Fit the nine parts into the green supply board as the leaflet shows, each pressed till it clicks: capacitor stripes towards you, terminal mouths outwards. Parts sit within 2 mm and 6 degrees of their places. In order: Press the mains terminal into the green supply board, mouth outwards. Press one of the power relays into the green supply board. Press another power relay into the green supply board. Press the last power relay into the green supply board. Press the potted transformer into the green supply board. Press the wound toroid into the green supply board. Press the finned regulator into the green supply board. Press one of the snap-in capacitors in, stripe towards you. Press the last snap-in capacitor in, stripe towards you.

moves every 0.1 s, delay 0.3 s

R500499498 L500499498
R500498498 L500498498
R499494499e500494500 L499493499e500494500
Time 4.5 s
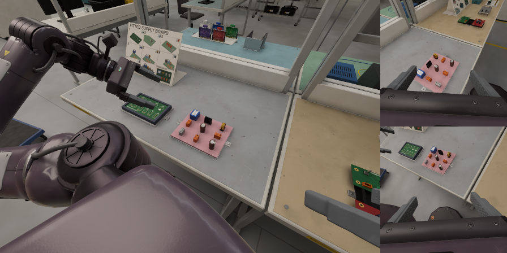C549 R551556263477574564597522509110e596523150 L473573347585553504496513401110e394562275

R499488499e500487500 L499487499e500487500
R500482498e500482500 L500482499e500482500
R500478498e500480500 L500478498e500480500
R500474498e500479501 L500474498e500479501
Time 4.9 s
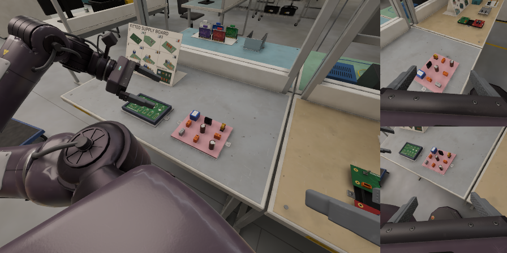C549 R551555263477574564597522509110e596524151 L473572347585553503496513401110e394562275

R499476498e500479500 L499476498e500479501
R499479499e500480500 L499479499e500480500
R500482499e500482500 L500482499e500482500
R500481498e500482500 L500481498e500482500
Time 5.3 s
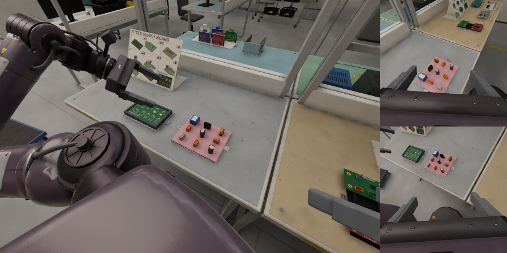C549 R551554263477574564597522509110e596524151 L473571347584553504496513401110e394562275

R500481498e500481500 L500480498e500481500
R500480498e500480500 L500479498e500481500
R499479498e500480500 L500479498e500480500
R499480498e500480500 L499480499e500480499
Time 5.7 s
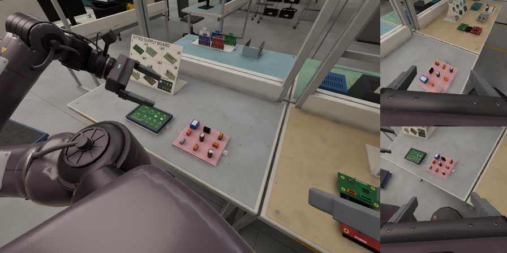C549 R551554263477574564597522509110e596524151 L473571347584553503496513401110e394562275

R500481499e500480500 L499481499e500480499
R500481499e500481500 L500480498e500481500
R499481498e500482500 L500480498e500482500
R499481498e500482500 L500481498e500482500
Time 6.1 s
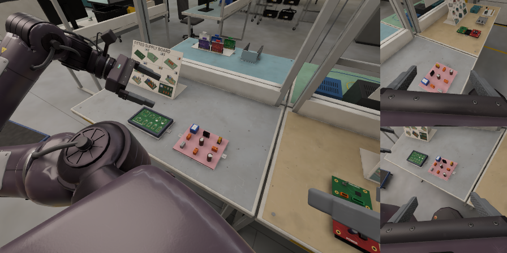C549 R551554263477574564597522509110e596524151 L473571347585553504496513401110e394562275

R500482498e500482500 L499482498e500482500
R500481498e500481500 L499481498e500481500
R500481498e500481500 L500480499e500481500
R500483498e500482500 L500483499e500482499
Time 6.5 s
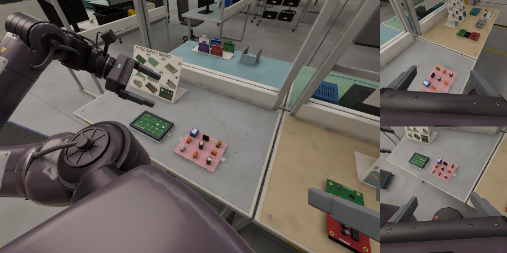C549 R551554263477574564597522509110e596523151 L473571347584553503496513401110e394562275

R499488498e501484499 L500488498e500484498
R499494498e501491500 L499493498
Re500498500
hold
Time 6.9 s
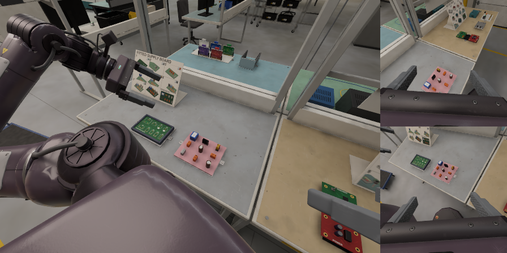C549 R551555263477574564597522509110e596524151 L473572347584553503496513401110e394562275

R500498499
hold
L500499498
B498505500
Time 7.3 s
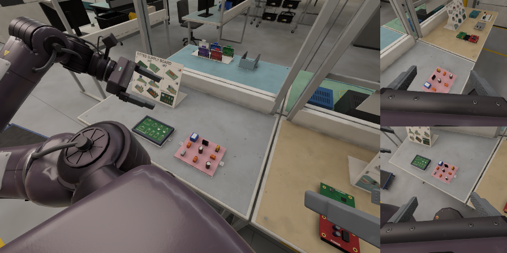C549 R551556263477574564597522509110e596523150 L473573347584553503496513401110e394561274

B493515500
B486527500
B480538500
B477546500
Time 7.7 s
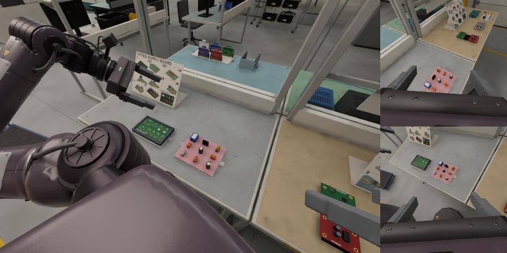C549 R551556263477574564597522509110e596523151 L473573347584554504496513401110e393561275

B475549499
B476547499
B479541500
B484532500
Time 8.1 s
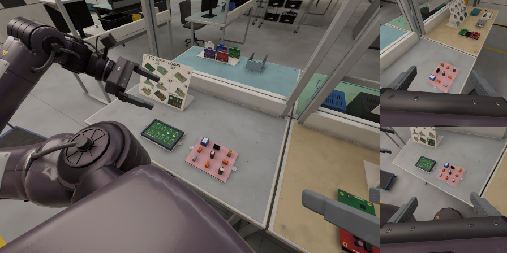C549 R550555263477574564597522509110e599523150 L472573347585553504496513401110e396561273

B490521500
B496508500
hold
hold
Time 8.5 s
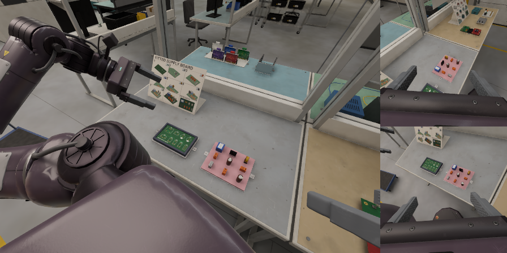C549 R552555263478574564597521509110e600524148 L474573346585553503496513401110e397562273

hold
hold
hold
hold
